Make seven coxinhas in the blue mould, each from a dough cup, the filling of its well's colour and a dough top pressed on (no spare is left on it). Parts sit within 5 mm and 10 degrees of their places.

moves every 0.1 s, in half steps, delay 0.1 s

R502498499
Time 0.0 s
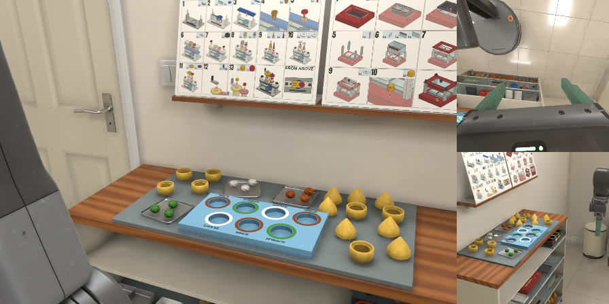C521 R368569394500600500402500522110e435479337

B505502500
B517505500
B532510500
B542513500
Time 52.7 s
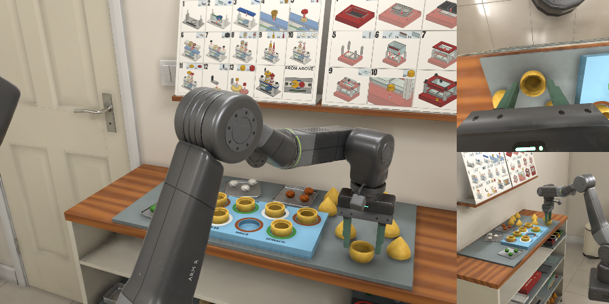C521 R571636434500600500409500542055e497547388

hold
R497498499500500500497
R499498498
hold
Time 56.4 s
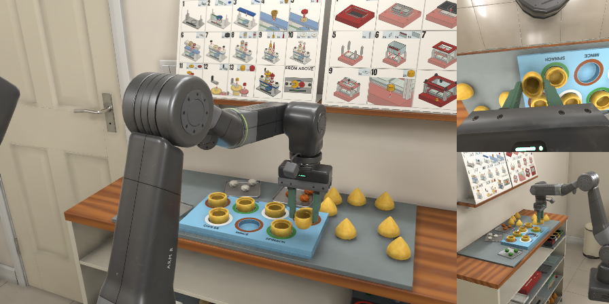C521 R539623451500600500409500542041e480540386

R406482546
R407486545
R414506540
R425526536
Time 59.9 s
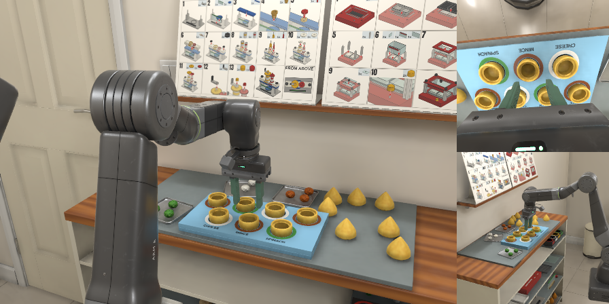C521 R510623472503600507409500542040e467539389

R498510601516500492500
R497514599517500494500
R496516598517500494500
R497518599516500492500
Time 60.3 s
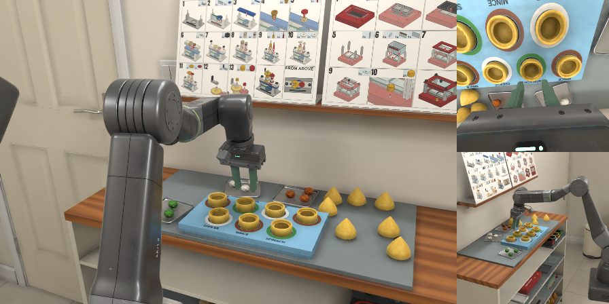C521 R510624494508598518409500542034e468545401

R497520596516500492500
R498520587516500492500
R501522565513500494500
R502520544510498496500
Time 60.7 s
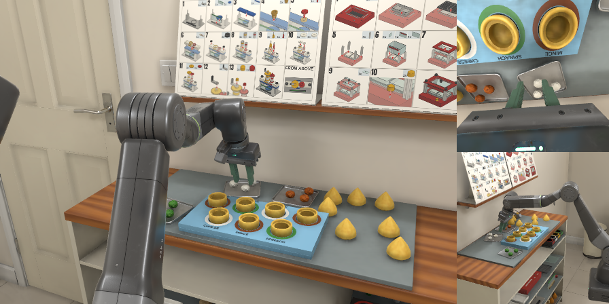C521 R510629515514595529409501542034e468553414

R500512522506500498500
R499502506504500500500
hold
hold
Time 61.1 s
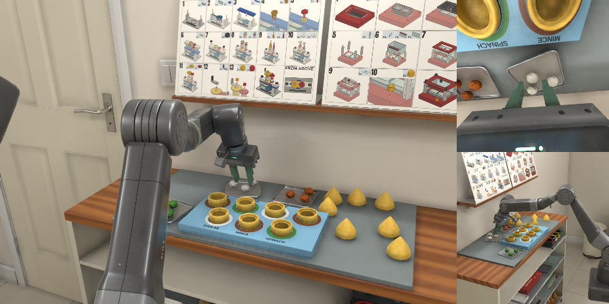C521 R510632521515593533409500542034e468556417

R502512503
R504524507500500500497
R505530508
R505526508
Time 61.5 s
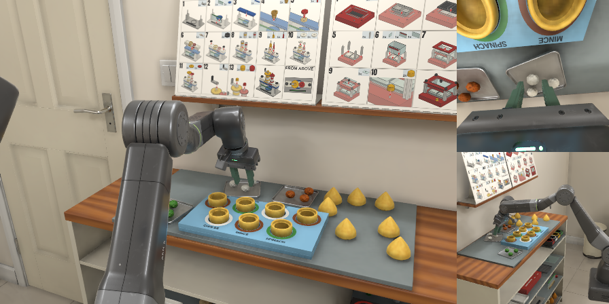C521 R510634522515593534409500541034e469557419

R503514505
R500504500502500499497
hold
R499498498500500500497
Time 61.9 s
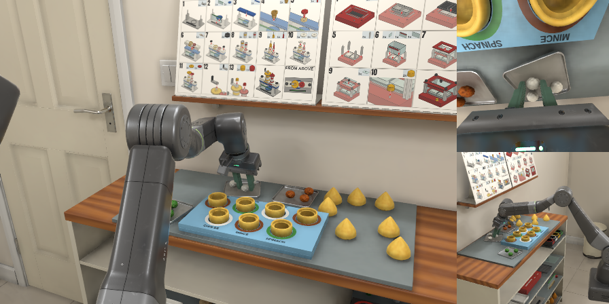C521 R511639523516593534409500541028e469559421

hold
hold
hold
R502484485
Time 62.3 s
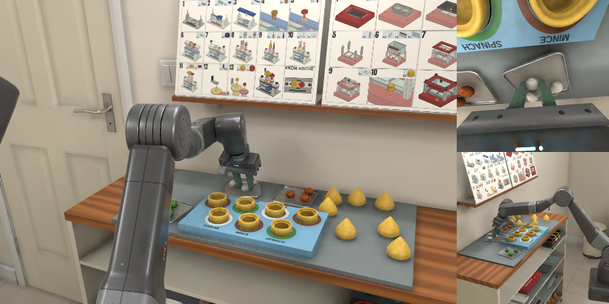C521 R511639523515593534409500541026e469559421

R507472467
R517466444
R526470429
R534472419
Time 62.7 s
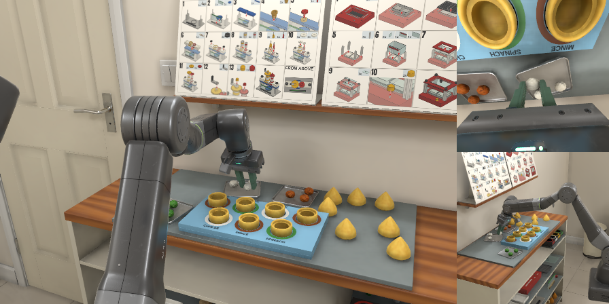C521 R514634515516593534409500541026e469554415

R536474415
R537476413
R537478413
R537482417
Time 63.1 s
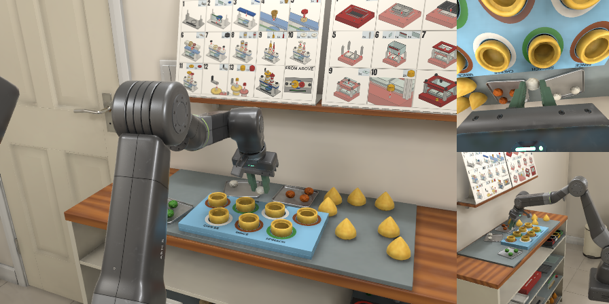C521 R522628496515593534409500541026e471545401

R534484424
R525494439
R516502459
R508504479
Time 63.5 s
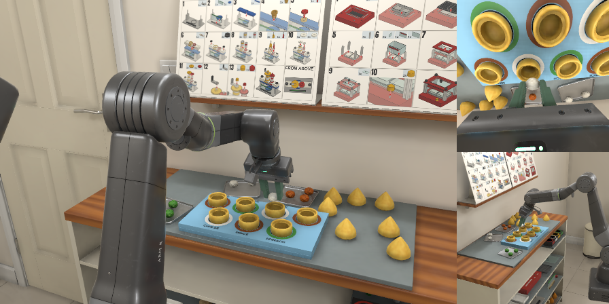C521 R528626482515593534409500541026e472539390

hold
hold
hold
R498510501
R498520501500500500508
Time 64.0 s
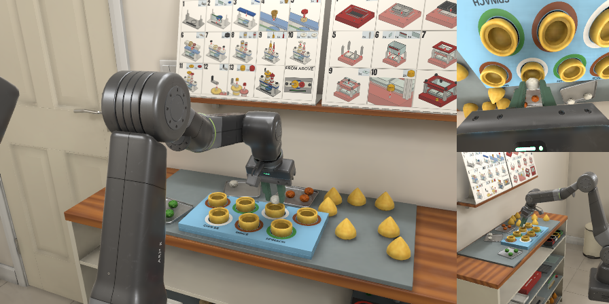C521 R529627480515593534409500541026e472539388

R500516500
hold
hold
hold
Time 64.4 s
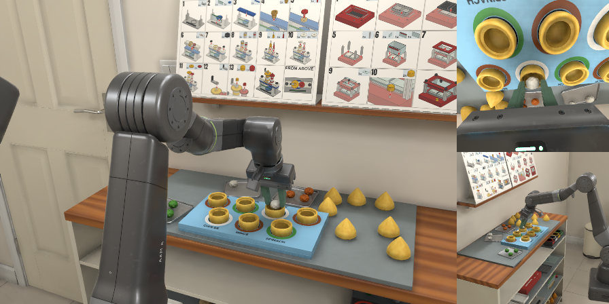C521 R529630481515593534409500541030e472540390

hold
R508492516
R516486537
R527490561
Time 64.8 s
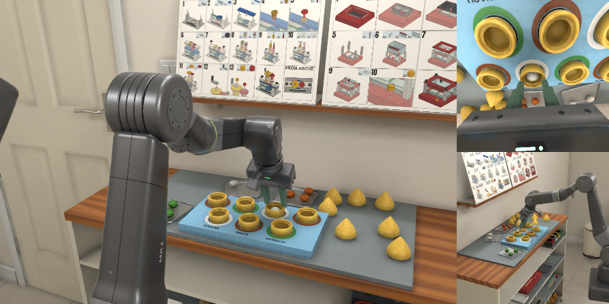C521 R529630481515593534409500541034e473540391

R536496579
R540504586
R538510582
R529514564
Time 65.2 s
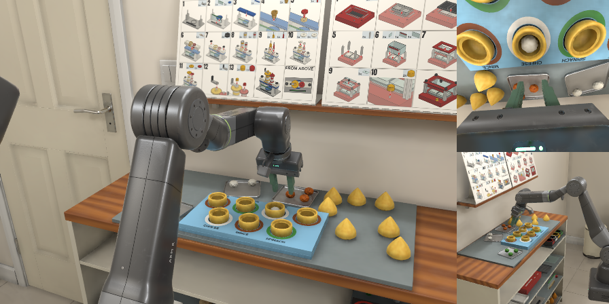C521 R536628496515593533409500541034e479548404

R520516542
R510508520
hold
hold
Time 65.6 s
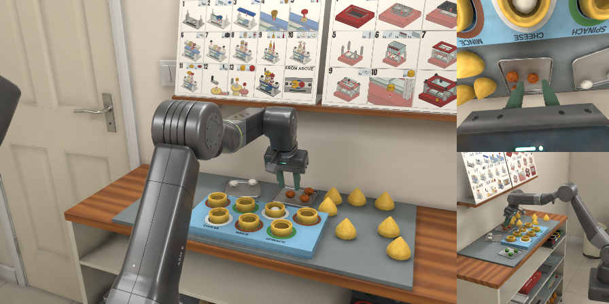C521 R542632508515593533409500541034e483556413

hold
R497498499
hold
R497498499
R497498499
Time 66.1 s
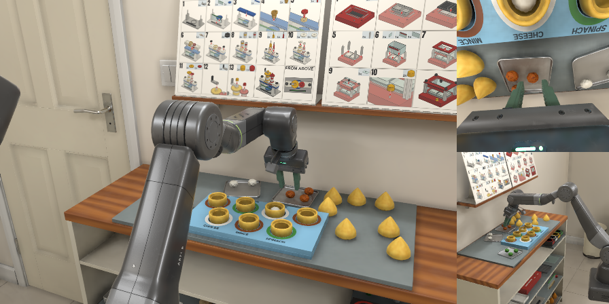C521 R542632508515593534409500541034e483556413

hold
hold
hold
R501512502
R504526507502500499497
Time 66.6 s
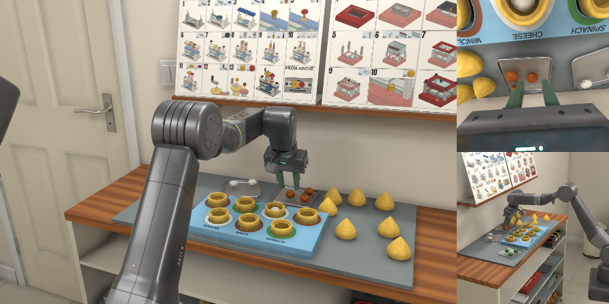C521 R542632509515593534409500541034e483556413

R505532508
R504526507
R502514503
R500504500500500500497
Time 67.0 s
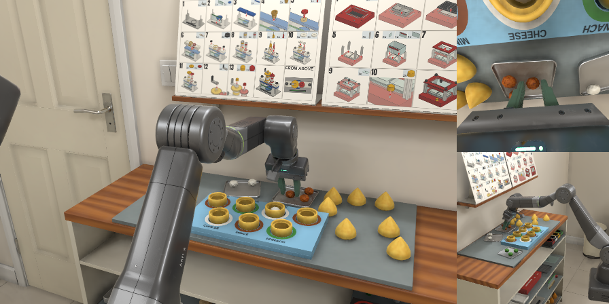C521 R543638510516593534409500541031e484559416

hold
R497498499500500500497
hold
R499498498500500500497
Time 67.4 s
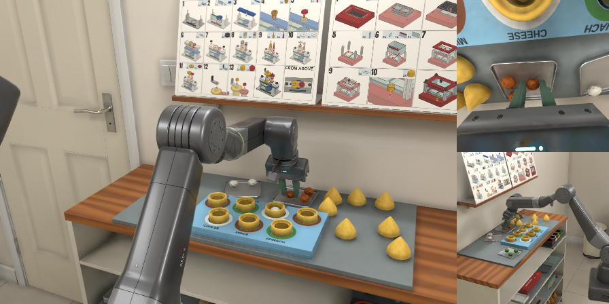C521 R543639511516593534409500541026e484559416

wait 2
R499498498500500500496
R499498498500500500509
hold
R497498499500500500497
R497498499500500500509
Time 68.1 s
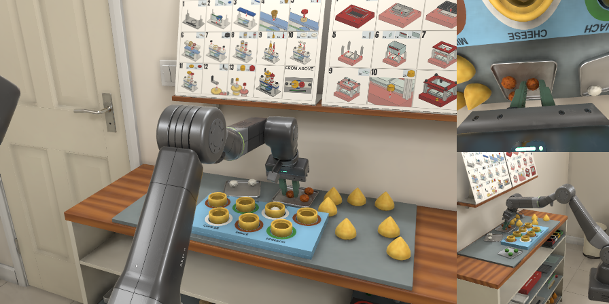C521 R543639511515593534409500541024e484559416

hold
R499498498500500500509
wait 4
R501498497
hold
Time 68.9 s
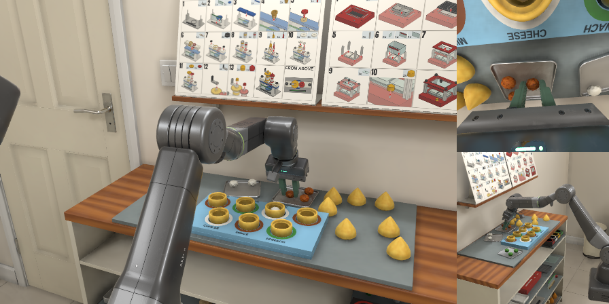C521 R543639511515593534409500541025e484559416

hold
hold
R483484492
R464470485
R436464477
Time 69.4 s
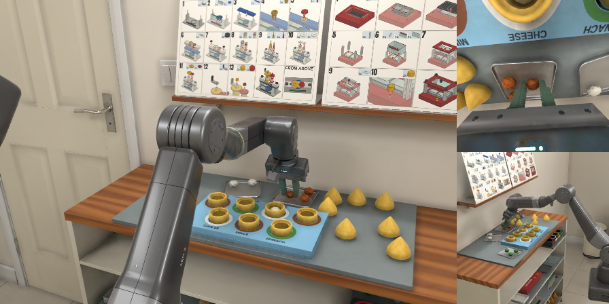C521 R542638510515593534409500541025e483558416

R415468474
R401472475
R397478476500500500500
R395480477
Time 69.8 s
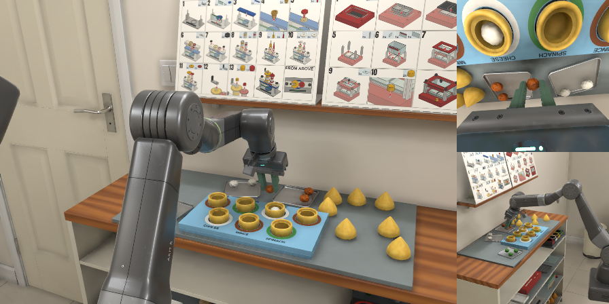C521 R525631505516593534409500542025e474549407

R395478477
R400480476
R405484477
R424496482
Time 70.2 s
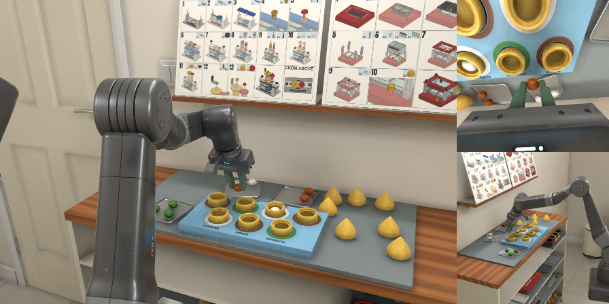C521 R503627500516593534409500542025e463542398

R449504487
R476504492
R492500495
hold
